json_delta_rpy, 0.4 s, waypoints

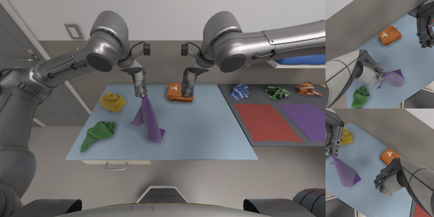R 490 -101 1092, -35 11 -93, 94 8 -34, 0, tips 18 47 132, 26 57 136, 6 53 135, -11 55 131. L 490 84 1093, -35 -11 -93, -93 8 35, 0, tips 17 -44 135, 26 -55 136, 6 -52 136, -12 -51 131. Base. Head 0 48. Camera 134 -1 1398, 67 0 -75, 0 -100 0

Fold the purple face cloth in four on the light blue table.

{"right": {"position": {"x": 0.4, "y": 0.6, "z": 0.2}, "rotation": {"roll": 0.0, "pitch": 0.1, "yaw": 0.0}, "thumb": {"thumb_x": 0.3, "thumb_y": 0.0, "thumb_z": -0.2}, "index": {"index_x": -0.5, "index_y": -1.4, "index_z": -0.5}, "middle": {"middle_x": 0.0, "middle_y": 1.0, "middle_z": 0.5}, "ring": {"ring_x": 0.0, "ring_y": 0.4, "ring_z": 0.0}}, "left": {"position": {"x": 0.1, "y": 0.1, "z": 0.3}, "rotation": {"roll": -0.2, "pitch": 0.0, "yaw": 0.0}, "thumb": {"thumb_x": 5.8, "thumb_y": -42.3, "thumb_z": -24.4}, "index": {"index_x": -8.2, "index_y": 25.6, "index_z": -12.8}, "middle": {"middle_x": -1.3, "middle_y": 13.2, "middle_z": -8.1}, "ring": {"ring_x": 0.0, "ring_y": -0.8, "ring_z": 0.0}}, "base": {"forward": 0.2, "left": -0.1, "turn_left": 0.0}}
